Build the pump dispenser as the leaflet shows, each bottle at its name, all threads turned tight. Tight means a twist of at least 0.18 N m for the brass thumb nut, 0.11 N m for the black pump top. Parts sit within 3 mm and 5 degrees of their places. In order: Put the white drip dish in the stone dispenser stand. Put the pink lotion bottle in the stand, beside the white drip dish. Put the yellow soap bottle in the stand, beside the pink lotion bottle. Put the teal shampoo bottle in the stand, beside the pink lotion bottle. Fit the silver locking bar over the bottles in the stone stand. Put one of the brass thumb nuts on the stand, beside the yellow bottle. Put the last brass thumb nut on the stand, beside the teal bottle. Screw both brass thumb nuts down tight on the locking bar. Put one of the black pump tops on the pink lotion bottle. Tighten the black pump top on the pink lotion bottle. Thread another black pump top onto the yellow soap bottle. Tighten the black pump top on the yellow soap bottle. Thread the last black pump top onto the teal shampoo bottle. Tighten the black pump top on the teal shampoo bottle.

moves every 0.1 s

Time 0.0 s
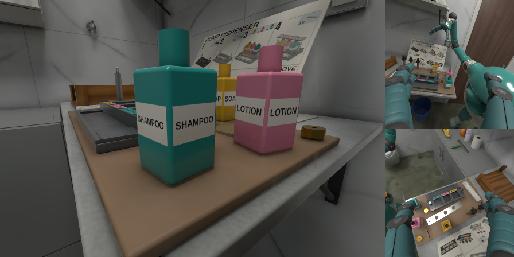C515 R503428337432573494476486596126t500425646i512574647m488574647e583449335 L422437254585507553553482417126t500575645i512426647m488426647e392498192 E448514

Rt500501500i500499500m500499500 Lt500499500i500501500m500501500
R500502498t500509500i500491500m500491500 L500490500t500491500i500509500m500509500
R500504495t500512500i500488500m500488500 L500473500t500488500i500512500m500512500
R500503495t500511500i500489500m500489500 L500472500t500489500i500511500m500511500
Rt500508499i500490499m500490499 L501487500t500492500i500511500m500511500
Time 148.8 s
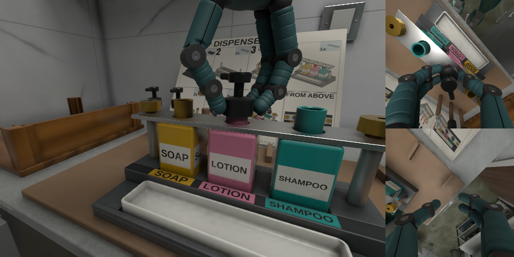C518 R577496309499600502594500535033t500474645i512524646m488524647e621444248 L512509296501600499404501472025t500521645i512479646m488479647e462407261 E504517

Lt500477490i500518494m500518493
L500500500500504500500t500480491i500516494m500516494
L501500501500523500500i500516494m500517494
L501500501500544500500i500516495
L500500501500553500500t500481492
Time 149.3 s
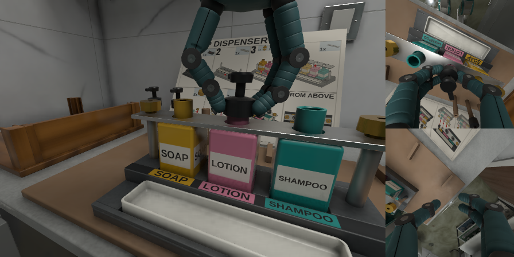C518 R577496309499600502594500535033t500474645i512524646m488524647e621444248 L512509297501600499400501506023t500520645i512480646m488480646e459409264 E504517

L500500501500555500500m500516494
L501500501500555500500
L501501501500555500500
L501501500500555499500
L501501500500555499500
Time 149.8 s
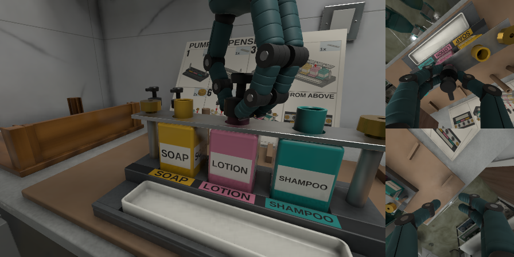C518 R577496309499600502594500535033t500474645i512524646m488524647e621444248 L513509297502600498463502593023t500520645i512480646m488480646e450416274 E504517

L501501500501555500500
L502501500501555500500
L502501500500555500500
L501501500500555500500
L501501499500555500500
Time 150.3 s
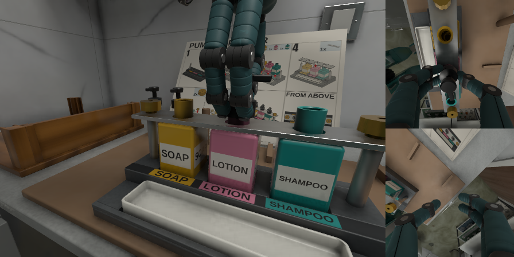C518 R577496309499600502594500535033t500474645i512524646m488524647e622444248 L513509297501600498561501579023t500520645i512480646m488480646e445425281 E504517

L501501499500555500500e495513508
L501501499500555499500
L501501499500554499500
L501501499500548500500
L501501499501542500500
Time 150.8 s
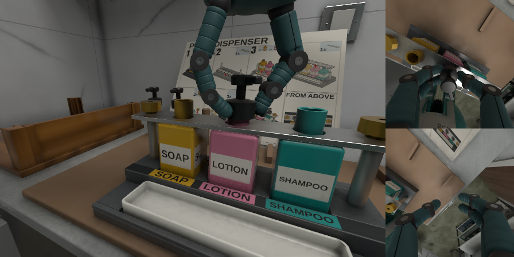C518 R577496309499600502594500535033t500474645i512524646m488524647e621444248 L513509297500600498600500495023t500520645i512480646m488480646e442433285 E504517

L501501498500539499500e497507504
L500501499500538499500
L500500499500538500500
L500500499500538500500
L501501499500538499500
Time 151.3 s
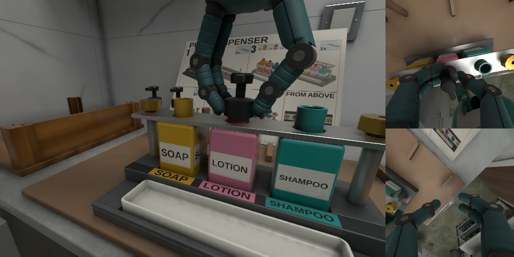C518 R577496309499600502594500535033t500474645i512524646m488524647e622444248 L513509296500600499572499431023t500520645i512480646m488480646e440437288 E504517

L500500499500535499500
L500500499500522500500
Lt500482493i500517494m500513496
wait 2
Lt500491497i500509497m500506498
Lt500500499i500501500m500500499
Lt500501500i500499500m500499500
Lt500503500i500498500m500497500
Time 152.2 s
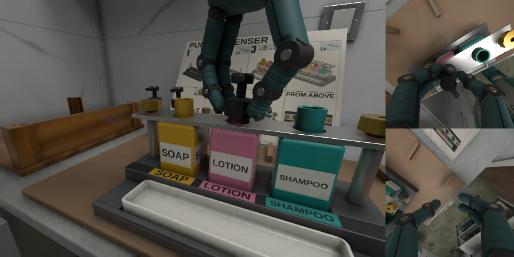C518 R577496309499600502594500535033t500474645i512524646m488524647e622444248 L513509296500600499552499415026t500522645i512477647m488480646e439440289 E504517

Lt500503500i500497500m500497500
hold
Lm500499500
hold
L500495500
L500487500
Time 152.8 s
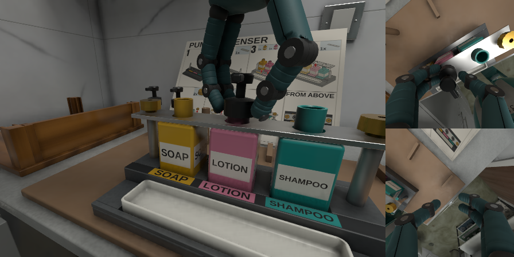C518 R577496309499600502594500535033t500474645i512524646m488524647e622444248 L513508296501600499552499414032t500525645i512474647m488477646e440439289 E504517

L500477501500496500500e499486494
L500470501500489500500e500481491
L498471505500477500500t500501500m500499500
L495480511500465500500m500498500
L493490516499458500500t500501501
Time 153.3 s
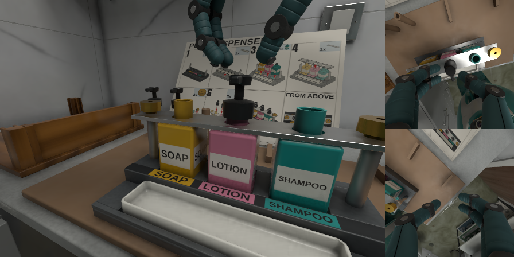C518 R577496309499600502594500535033t500474645i512524646m488524647e621444248 L512495299501600499577499436033t500525645i512474647m488476646e439432285 E504517

L492494519499455500500
L492496519500455501500e500491495
L492499519500455501500t500501500e500490494
L493500519500455500500
L492500519500455500500
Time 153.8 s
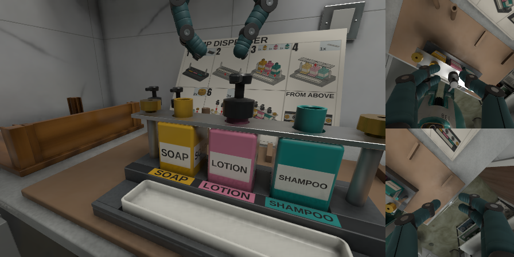C518 R577496309499600502594500535033t500474645i512524646m488524647e621444248 L508493309501600498599499515035t500527646i512474647m488475646e439428283 E504517

L492501519500455501500
L492501519500455500500
L492502519500456500500e504495497
L492503519500456500500
L493503519500455501500
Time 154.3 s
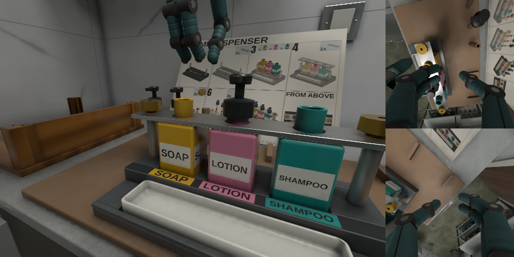C518 R577496309499600502594500535033t500474645i512524646m488524647e621444248 L504494319502600498555501584035t500527646i512474647m488475646e440426281 E504517

L492503519500455501500
L492503519500455500500
L492503519500455500500
L492504518500455501500
L493504518500455501500
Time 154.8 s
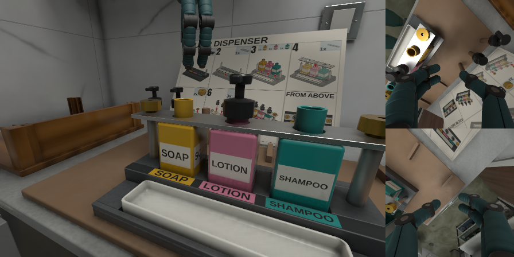C518 R577496309499600502594500535033t500474645i512524646m488524647e622444248 L500496330501600498473502596035t500527645i512474647m488475646e444427282 E504517

L493503519501455500500e511500500
L492504519500456500500
L492504519500456500500
L492505518500455501500
L492504518500455501500
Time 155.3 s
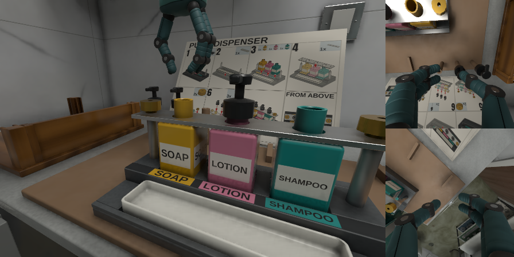C518 R577496309499600502594500535033t500474645i512524646m488524647e621444248 L496498339502600498414502551035t500527646i512474647m488475646e449429283 E504517

L493504518500455500500
L493504518501459500500e505513506
L494504515501465500500
L496503510500475500500
L499501504
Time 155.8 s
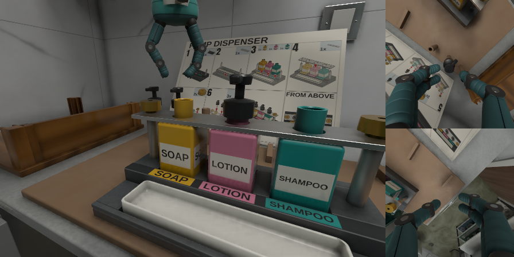C518 R577496309499600502594500535033t500474645i512524646m488524647e621444248 L492500348501600499403501476035t500527645i512474647m488475646e453435285 E504517

hold
L499500500500500500500
L499500500
hold
L500506500t500503500i500497500m500497501
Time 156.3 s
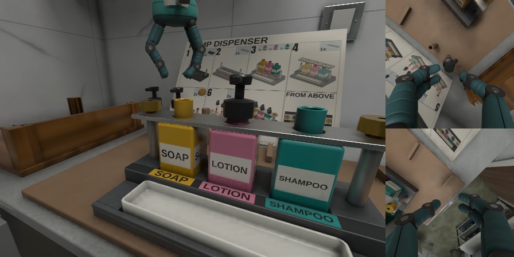C518 R577496309499600502594500535033t500474645i512524646m488524647e621444248 L492501348501600499403501474035t500527646i512474647m488475646e453435286 E504517

L500517501
L499526501m500497500
L499528501
L500525500
L501521500
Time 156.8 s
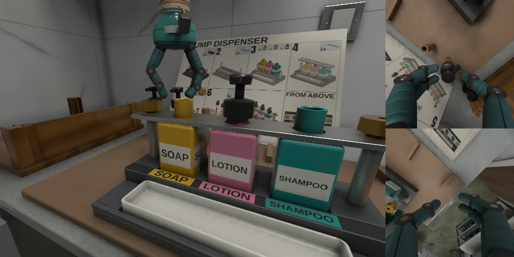C518 R577496309499600502594500535033t500474645i512524646m488524647e621444248 L492513349501600499403501474041t500530646i512471647m488472646e452440288 E504517

L500514500
L500506500
L500500500501499499500
hold
L500500500500500500500
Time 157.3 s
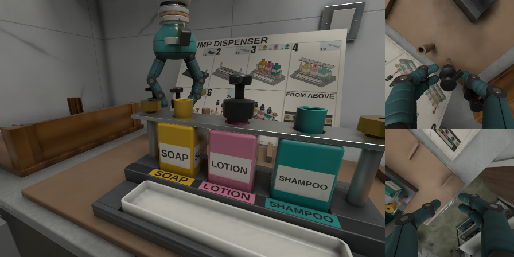C518 R577496309499600502594500535033t500474645i512524646m488524647e621444248 L492516349502600499404502473041t500530646i512471647m488472646e451441288 E504517

Lt500495500i500506500m500505500
L501499499
L501498499500499500500t500495500i500506500
Lt500495500i500506499m500504500
Lt500495500i500504500m500504500
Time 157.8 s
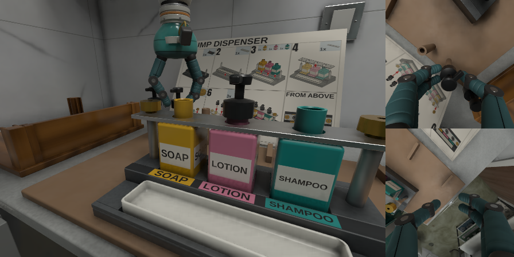C518 R577496309499600502594500535033t500474645i512524646m488524647e621444248 L492516349502600499404502473030t500524646i512478647m488477646e452441288 E504517

Lt500497499i500503499m500502500
Lt500492497i500507498m500506498
Lt500486495i500512496m500510497
Lm500510497
Lm500510497
L500498500
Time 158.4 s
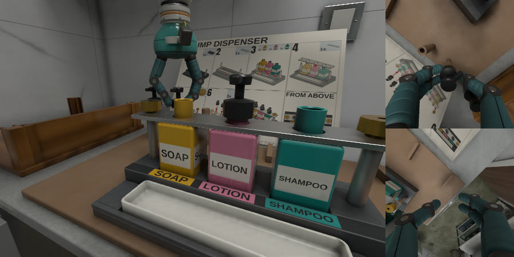C518 R577496309499600502594500535033t500474645i512524646m488524647e621444248 L492516349502600499404502473024t500521645i512480646m488479646e452441288 E504517

L500495500t500489496i500510497m500509498
L500491500
L500488500m500508498
L500484500
L500478500t500490497
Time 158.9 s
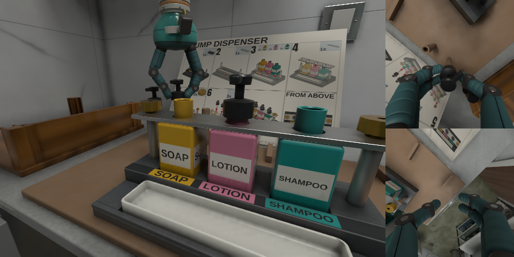C518 R577496309499600502594500535033t500474645i512524646m488524647e621444248 L492511349502600499404502473025t500521645i512480646m488479646e452438287 E504517

L500470500i500509498
L500460500t500491497
L501460491m500507498
L503468476i500508497
L503477463t500491497
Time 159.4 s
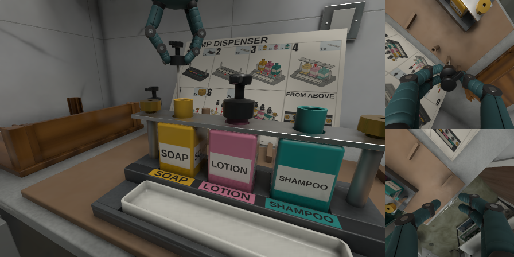C518 R577496309499600502594500535033t500474645i512524646m488524647e621444248 L493492344502600499404502473025t500521645i512480647m488479646e450429282 E504517

L504482456t500492497
L505485454m500506498e484464474
Re500500500 L505486453m500507498e486468473
L505487452499501499500t500490497e487472474
L505489452t500489497i500508498m500508498e487476475
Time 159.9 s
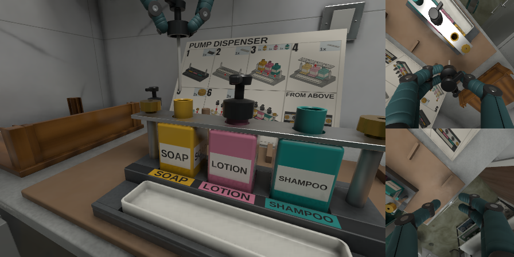C518 R577496309499600502594500535033t500474645i512524646m488524647e621444248 L495484319502600500404502473025t500522645i512480646m488479646e441410268 E504517

L504495458
L503500467
L502503479t500490497
L501502491
Lt500492497m500507498
